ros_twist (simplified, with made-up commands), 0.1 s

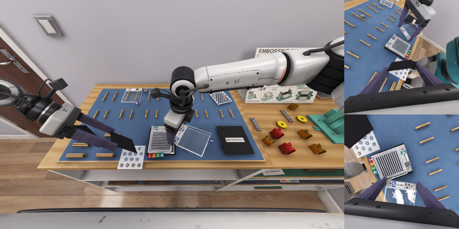R 409 -25 926, 5 1 -100, 87 -49 4, 106. L 347 217 986, -1 -63 -77, -78 -48 40, 99. Base. Head 0 50. Camera 147 0 1354, 64 0 -77, 0 -100 0

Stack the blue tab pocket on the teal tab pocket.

right_twist: {linear: {x: 0.028, y: 0.028, z: 0.008}, angular: {x: 0.03, y: -0.09, z: -0.68}}
right_gripper: {position: 0.102}
left_twist: {linear: {x: 0.000, y: 0.000, z: 0.000}, angular: {x: 0.00, y: 0.00, z: 0.00}}
left_gripper: {position: 0.094}
cmd_vel: {linear: {x: 0.000, y: 0.000}, angular: {z: 0.00}}
head: {pan: 0.00, tilt: 0.00}
